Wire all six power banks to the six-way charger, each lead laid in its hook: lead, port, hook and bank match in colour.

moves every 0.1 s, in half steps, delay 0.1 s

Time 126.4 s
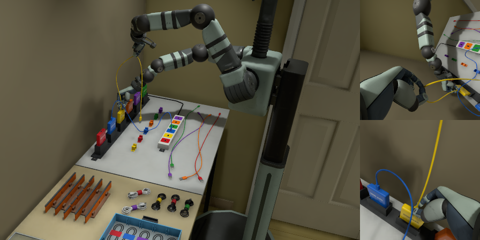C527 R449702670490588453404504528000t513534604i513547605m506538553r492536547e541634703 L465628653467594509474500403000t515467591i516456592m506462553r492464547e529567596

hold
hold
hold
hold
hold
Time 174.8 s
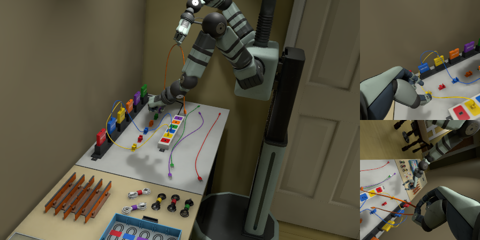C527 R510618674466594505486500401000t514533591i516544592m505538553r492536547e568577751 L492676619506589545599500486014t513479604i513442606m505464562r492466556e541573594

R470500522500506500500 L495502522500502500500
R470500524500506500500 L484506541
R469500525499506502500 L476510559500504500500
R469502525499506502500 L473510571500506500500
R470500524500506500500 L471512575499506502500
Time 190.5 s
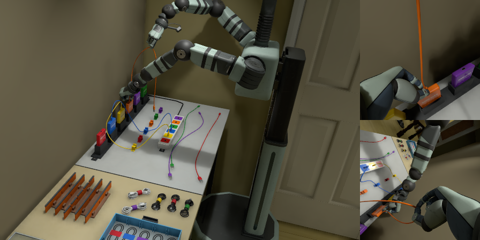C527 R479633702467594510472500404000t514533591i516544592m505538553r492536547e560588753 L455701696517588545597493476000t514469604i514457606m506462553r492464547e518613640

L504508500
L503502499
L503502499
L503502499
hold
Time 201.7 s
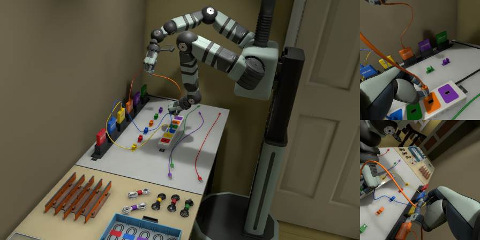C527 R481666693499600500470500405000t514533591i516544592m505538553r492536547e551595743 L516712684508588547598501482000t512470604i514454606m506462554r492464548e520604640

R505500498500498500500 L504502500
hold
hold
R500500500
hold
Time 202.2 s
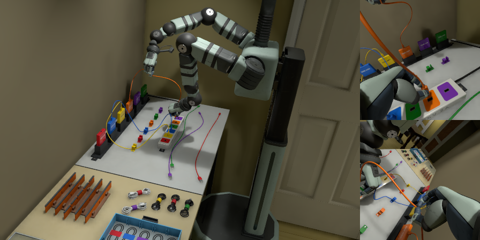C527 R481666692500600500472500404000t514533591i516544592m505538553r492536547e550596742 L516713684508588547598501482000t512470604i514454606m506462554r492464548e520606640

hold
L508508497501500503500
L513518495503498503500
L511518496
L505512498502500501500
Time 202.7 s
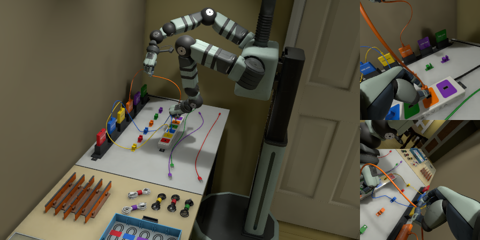C527 R481666692500600500472500404000t514533591i516544592m505538553r492536547e550597742 L517715684506587548598502483000t512470604i514454606m506462554r492464548e519608641

L503510499
L502508501
L502504501
L503502499
hold
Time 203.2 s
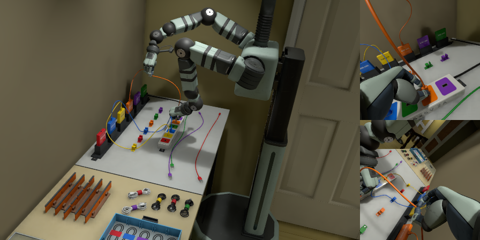C527 R481666692500600500472500404000t514533591i516544592m505538553r492536547e550597742 L517717684506587549598503482000t513470604i514454606m506462554r492464548e519611642

hold
hold
hold
L503498499503500499500
L503494499507498499500
L501496498
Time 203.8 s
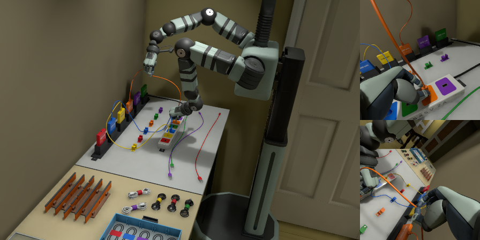C527 R481666692500600500472500404000t514533591i516544592m505538553r492536547e550597742 L517717684506586550598503483000t512470604i514454606m506462554r492464548e519612642

L501502498
L503504499
L503504499
hold
hold
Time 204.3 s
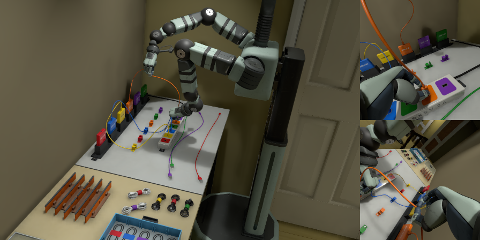C527 R481666692500600500472500404000t514533591i516544592m505538553r492536547e550597742 L517718684506585552599503483000t512470604i514454606m506462554r492464548e519613642

hold
hold
hold
L502502501t502487495i503514494m500500501r500500501
Lt503478491i505522489
L503504499500502500500t503474488i504526485m500500499r500499500
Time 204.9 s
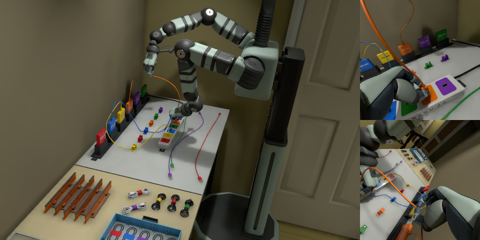C527 R481666692500600500472500404000t514533591i516544592m505538553r492536547e550597742 L517718684506585552599503483000t513469604i515455606m506462554r492464548e519613642

L503506499i503526485
L503508499500506500500t504474487i505526485r500500499
L503512499500508500500r500500499
L503514499500508500500m500500499
L503516499500506500500
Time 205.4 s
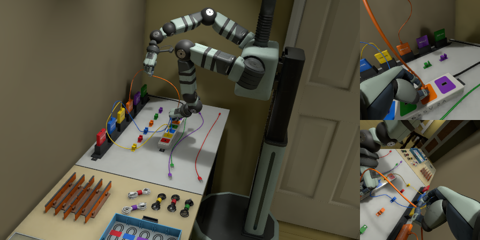C527 R481666692500600500472500404000t514533591i516544592m505538553r492536547e550597742 L517719684508585552598503480000t513468604i514455605m506462553r492464548e519614644

L504518500498506499500
L503518499
L503516499498504499500
hold
L503510499498494499500
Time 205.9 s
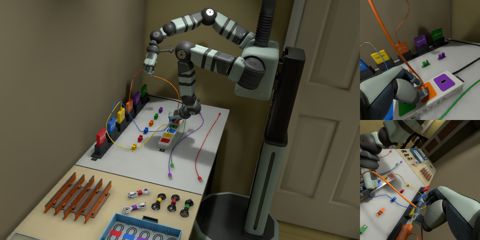C527 R481666692500600500472500404000t514533591i516544592m505538553r492536547e550597742 L517721684510585552597503476000t514468604i514455605m506462553r492464547e519616645

L503502499498488499500
L503500499500490500500
L503500499500494500500
hold
hold
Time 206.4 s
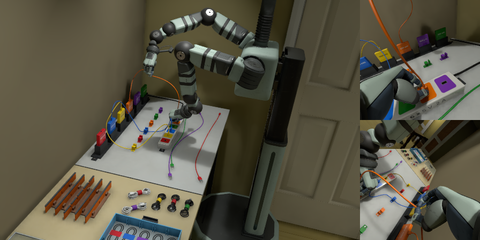C527 R481666692500600500472500404000t514533591i516544592m505538553r492536547e550597742 L517720684507585552598502483000t513468604i514455605m506462553r492464547e519616643

hold
L502500496t503477489i504524487m500500501
L502498496t502490496i502510495m500500502r500501503
L502498496t500505500i499493499m500501505r500501504
L502496496t500510501i498488500m500502507r500503506
L502492495t500511501i498487500m500501507r500502506
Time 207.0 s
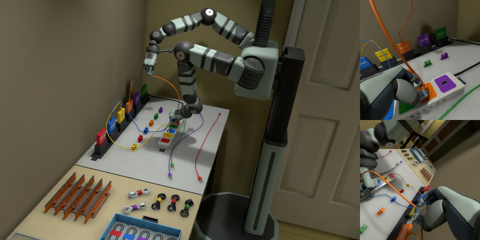C527 R481666693500600500472500404000t514533591i516544592m505538553r492536547e550597742 L517720684507585552598502483001t513471604i514452605m506463556r492465550e518615643

L501488492t500508501r500501504
L498478484t500503500i499497500
L498466479499502502500
L496456480498508505500i500501500
L494450484494516508500
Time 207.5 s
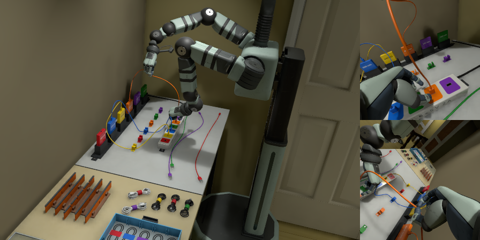C527 R481666692500600500472500404000t514533591i516544592m505538553r492536547e550597742 L517714680507586551598503481014t513479604i512442605m506464562r492466555e519610642

L493444490492524514500
L494440493491530516500e521444498
L493440492491532516500
L492440494491530516500
L493440492490530517500
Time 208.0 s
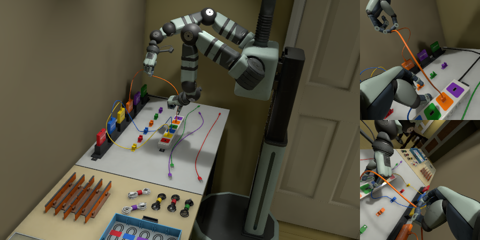C527 R481666692500600500472500404000t514533591i516544592m505538553r492536547e550597742 L514699677507591542589513457014t513479604i513442605m506464562r492466555e524596641

L493440492490530517500
L494438493489532515500
L493438492489532515500
L493440492490530517500
L494442495490530517500
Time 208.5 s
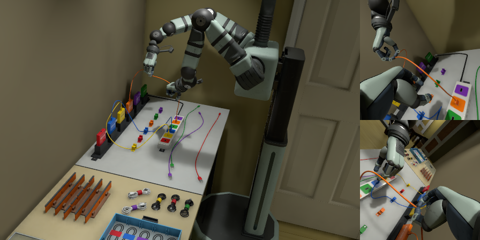C527 R481666692500600500472500404000t514533591i516544592m505538553r492536547e550597742 L512682674502595530570520432014t513479604i513442605m506464562r492466555e533579636

L493444497489530515500
L489446500489530515500
L489452504490530517500
L489458510490532517500
L486466516491532516500
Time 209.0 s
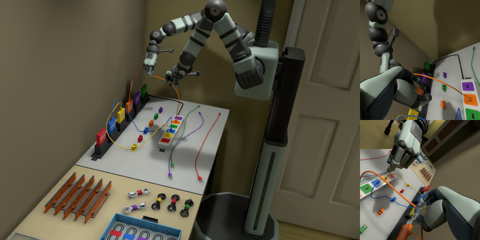C527 R481666692500600500472500404000t514533591i516544592m505538553r492536547e550597742 L508668674494598521544521413014t513479604i513442605m506464562r492466555e545567634

L482470520491530516500
L482476525488530517500e511500525
L483480528488530517500e507504527
L482482529490530517500
L481484529490530517500e493508506
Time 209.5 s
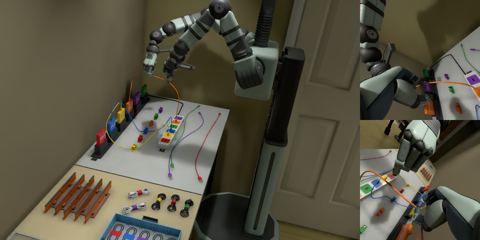C527 R481666692500600500472500404000t514533591i516544592m505538553r492536547e550597742 L503661680484598514513516402014t513479604i513442605m506464562r492466555e550566638

L481492527491530516500e484510497
L482502525491530516500e480514506
R503498499 L486514522490530517500e477522516
L489524519490530517500e475524513
L494524513492524514500e474520504
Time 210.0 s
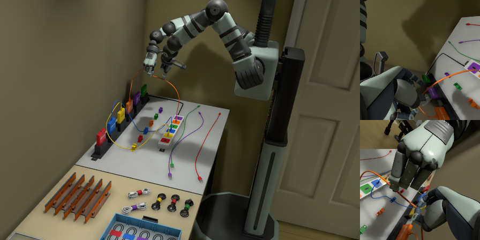C527 R481666692500600500472500404000t514533591i516544592m505538553r492536547e550597742 L497662687472595511483506402014t513479604i513442605m506464562r492466555e547568640

L498520505494518508500e479516502
L500512500496510505500e487512501
L503504499
L503500499
hold
hold
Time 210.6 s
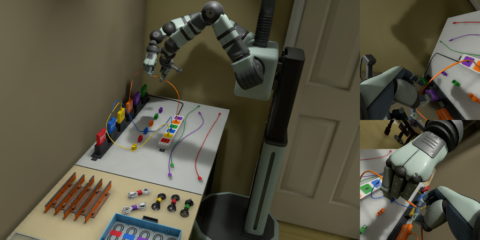C527 R481666692500600500472500404000t514533591i516544592m505538553r492536547e550597742 L496666689468594510471500404014t513479604i513442605m506464562r492466555e544571641

hold
L504498502t500497500i500502500
L505498504t500495500i500504500
hold
Lt500496500i500504500
Lt500496500i500504500
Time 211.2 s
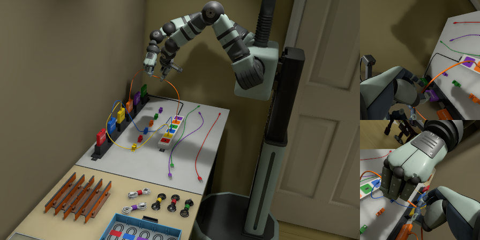C527 R481666692500600500472500404000t514533591i516544592m505538553r492536547e550597742 L496666689468594510471500404008t513475604i513445605m506464562r492466555e544571641

Lt500496500i501504500
Lt500496500i501504500
L503498499t500496500i501504500
Lt500496500i500504500
Lt500496500i500504500
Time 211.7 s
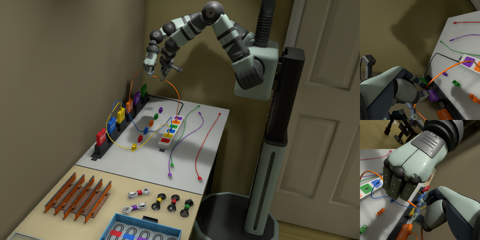C527 R481666692500600500472500404000t514533591i516544592m505538553r492536547e550597742 L496665689468594510471500404000t513469604i514451605m506464562r492466555e544571641

Lt500496500i500504500
Lt500496500i501505500
Lt500495500i501505500
Lt500493499i501506498
R503502497 L502502496t500491499i501507498
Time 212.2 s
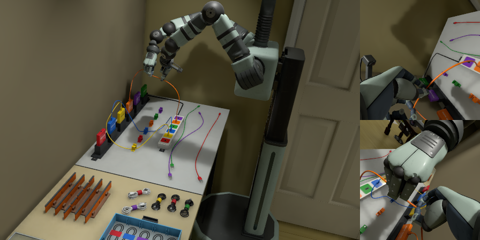C527 R481666692500600500472500404000t514533591i516544592m505538553r492536547e550597742 L496665689468594510471500404000t513467606i514454606m506464562r492466555e544571641

R499524488 L499520487t500492497
R496548479500498500500 L495542476499498502500t501489496i502513496m500500498r500500498
R495558476 L494554473500496500500t501483494i503518493m500500497
R494558480 L495556476r500500497
R498560486 L499556487m500500497
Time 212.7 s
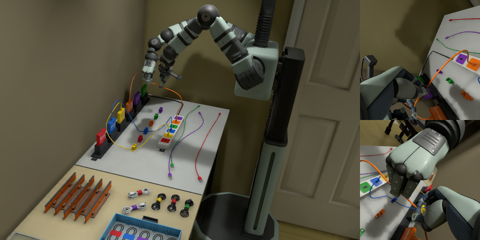C527 R480677688500600500473500404000t514533591i516544592m505538553r492536547e547602739 L495675685468594509473500404000t513466606i513454606m506464560r492466554e539575641

R501560492 L504556495r500500498
R503560497 L504558500m500500497r500500498
R502562501 L504560500r500500498
R502564501 L503560499m500500497r500500498
R502562501e490556493 L503560499r500500498
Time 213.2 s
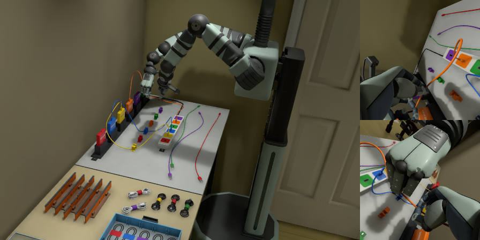C527 R479694687500600500473500404000t514533591i516544592m505538553r492536547e543613736 L495691684468594509473500404000t513465606i513454606m506463556r492466550e531586642

R503560499 L503560499m500500498r500499498
R502560501 L503560499m500499498
R503562499 L504558500r500499499
R503562499 L504558500r500499499
R503558499 L503556499
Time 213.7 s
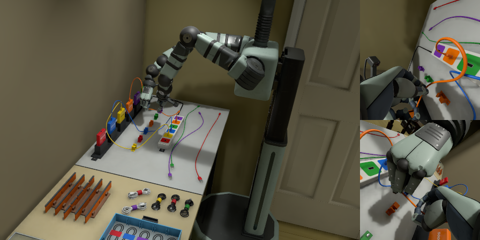C527 R479712687500600500473500404000t514533591i516544592m505538553r492536547e541626734 L495708684468594509473500404000t513465606i513454606m506463553r492465548e523599644

R502552501 L503550497r500499499
R502532501 L504532500
R503512499 L504514500
R504502502
hold
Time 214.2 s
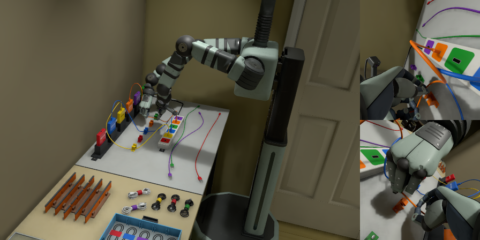C527 R479722687500600500473500404000t514533591i516544592m505538553r492536547e541635730 L495718683467594509473500404000t513465606i513454606m506462553r492464547e520609644

hold
hold
R504510506 L506510505
R505524509 L510522507500498500500
R505526509 L508524506
R502520505 L505522502
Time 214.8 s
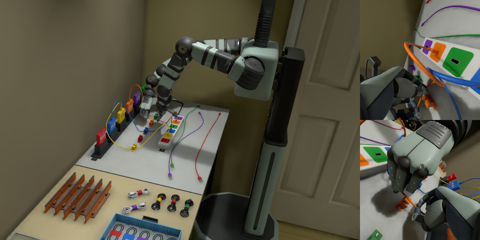C527 R480725688500600500473500404000t514533591i516544592m505538553r492536547e542638730 L495721684467594509474500404000t513465606i513454606m506462553r492464547e520612644

R502518501 L506520501
R503516499 L505516498
R502512496 L505510494
R499506493 L502506490
R499502488 L501502487
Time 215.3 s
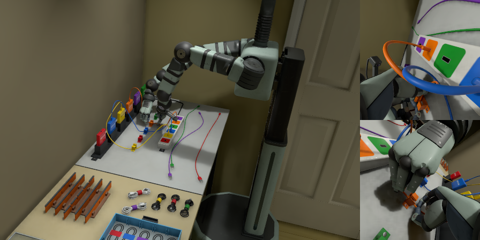C527 R480730688500600500473500404000t514533591i516544592m505538553r492536547e542643728 L495726684467594509474500403000t513465606i513454606m506462553r492464547e519617644

R497498488 L502498486
R500496491 L504498491
R501496498
hold
hold
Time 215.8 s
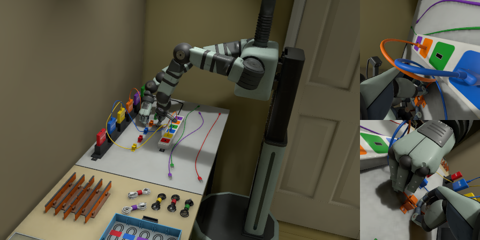C527 R479731685500600500473500404000t514533591i516544592m505538553r492536547e543645725 L495727681467594509474500403000t513465606i513454606m506462553r492464547e518617643

R502496505t501507496i501494496 L505496502500500500500t501485495
R501496507t500500499i500501499m500500502r500500502 L507496503t501494498i502509497m500500502r500500502
R503496508t499488501i498514500m500500505r500498505 L506498505t500511500i500492500m500500505r500502505
R503496508t498479501i497523500m500499509r500498507 L508498506t500522499i499480499m499501509r500502506
R506496505498500499500i497521500r500499505 L504496506t500524498i499477498r500501505
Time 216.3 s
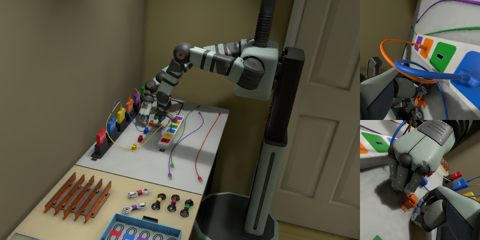C527 R479731686499600501473500404000t514531591i516547591m505537555r492535549e543645725 L495727682467594509474500403000t513466606i514453606m506463555r492465549e518617643

R506498505t499488500r500500504 L502498505i499484499r500500504
R506498505t499495499m500500502 L502498505t500508499i500494499m500500502
R506498505 L504498506i500499500
R505498504t500499499 L504498506
R505498504
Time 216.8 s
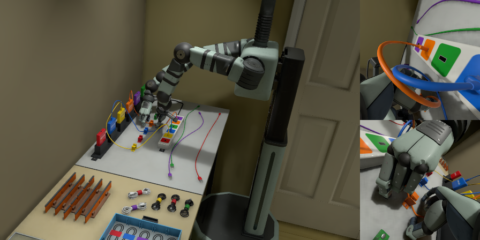C527 R479731687500600500473500404029t512511591i513568591m505536562r492534555e543645727 L496727684467594509474500403029t513490604i513432605m505464562r492466555e519617644

R506494505 L503496503
R506488507 L504492506
R506478507 L504482506
R506466507 L504470506
R502450505 L504454506
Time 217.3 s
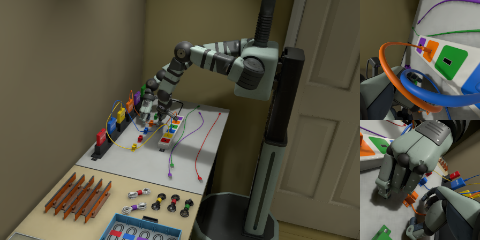C527 R480729689500600500473500404029t513511591i513568591m505536563r492534555e542642729 L496725685467594509474500403030t513490604i513432605m505464563r492466555e519615645

R500434504 L507440503
R502422501 L506428501
R502418501 L507422499
R505416502e504444520 L507418494
R509414504e509442524 L508416488
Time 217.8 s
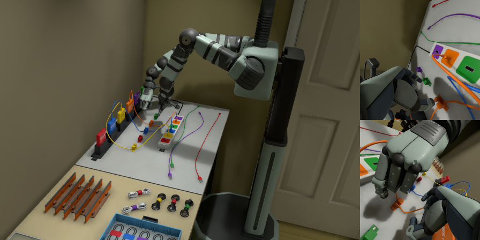C527 R479711690500600500473500404029t513511591i513568591m505536563r492534555e542626735 L497708686467594509474500403030t513490604i513432605m505464563r492466555e524600646

R515412505e512440523 L507416484
R517412506e515438520 L509416480
R521412507e518440519 L508416477
R522410505e521444521 L507414475
R522412505 L507414475
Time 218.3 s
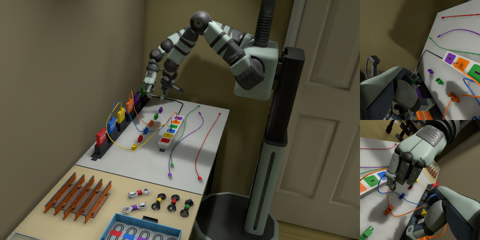C527 R483688691500600500473499404029t513511591i513568591m505536563r492534555e546608743 L499686681467594509474500403030t513490604i513432605m505464563r492466555e534581641

R520418505 L508420477
R514450504 L507452485
R506482501 L502484495
hold
hold
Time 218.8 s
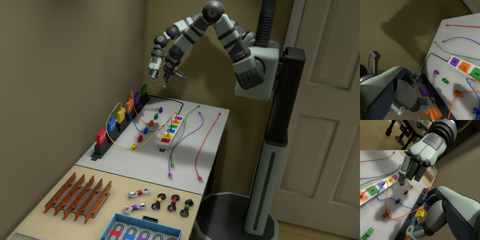C527 R487671692500600499473499404029t513511591i513568591m505536563r492534555e551597746 L500670676467594509474500403030t513490604i513432605m505464563r492466555e543570636

hold
R504498500502500501500
L506498501
L506498501
hold
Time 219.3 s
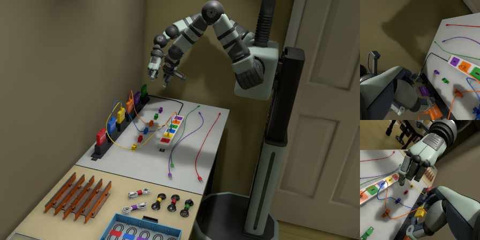C527 R486671692500600500473500404029t513511591i513568591m505536563r492534555e551597746 L500670676467594509474500403030t513490604i513432605m505464563r492466555e543570636

hold
hold
hold
R503500499
Re498490484
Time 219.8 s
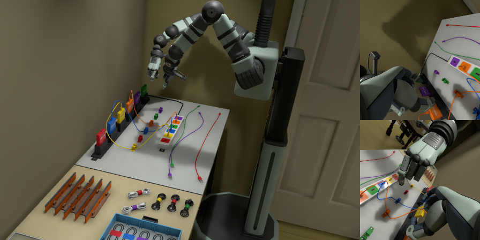C527 R486671692500600500473500404029t513511591i513568591m505536563r492534555e551597746 L500670676467594509474500403030t513490604i513432605m505464563r492466555e543570636

Re498482475
Re499482473
Re497486472
Re498488471
Re496492470
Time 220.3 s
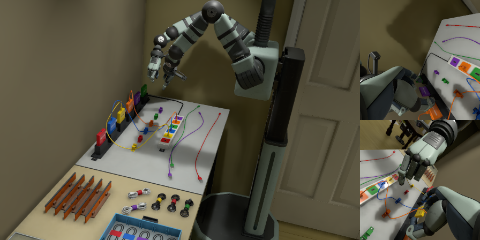C527 R486672692500600500473500404029t513511591i513568591m505536563r492534555e551592740 L500670676467594509474500403030t513490604i513432605m505464563r492466555e543570636

hold
hold
hold
hold
B497504500
B491512500
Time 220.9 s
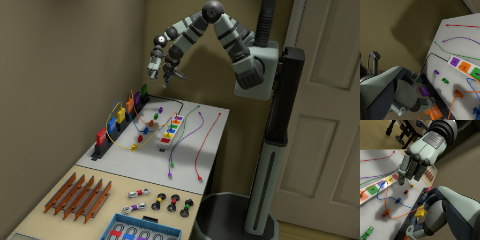C527 R486672692500600500473500404029t513511591i513568591m505536563r492534555e551591736 L500670676467594509474500403030t513490604i513432605m505464563r492466555e543570636

B484521499
B477530499
B471538500
B466544500
B463548499
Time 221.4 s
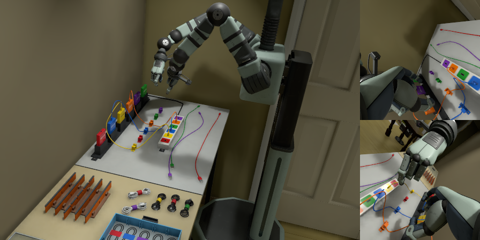C527 R493672678500600500473500404029t513511591i513568591m505536563r492534555e558590721 L507670662467594509474500404030t513490604i513432605m505464563r492466555e549569621

B462550499
R501500503 B462551499
B463549499
B465545499
B469540500
